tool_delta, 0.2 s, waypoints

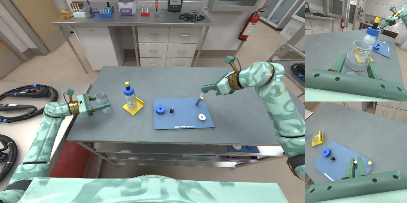R 257 385 383, -45 75 48, 73 0 68, 8. L -243 454 356, 85 22 47, 49 0 -87, 57. Camera 532, 0 79 61, 100 0 0

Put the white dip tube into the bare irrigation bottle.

R500500500500500500492 L501500500500500500490
